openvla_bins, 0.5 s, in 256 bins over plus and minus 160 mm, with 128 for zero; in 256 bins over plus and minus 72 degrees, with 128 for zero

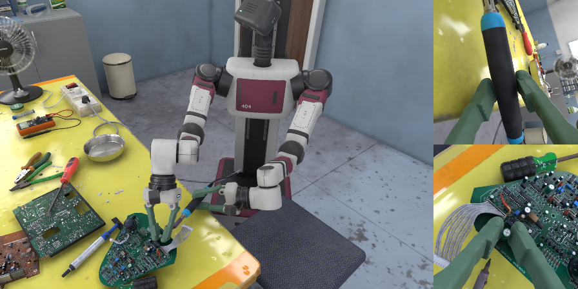R -140 229 776, -4 100 4, -95 -5 31, 8. L -54 165 920, -96 8 26, -19 -88 -43, 24. Camera 703, -1 -82 -57

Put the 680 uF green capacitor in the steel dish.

128 128 128 128 128 128 11 122 133 123 131 129 128 0
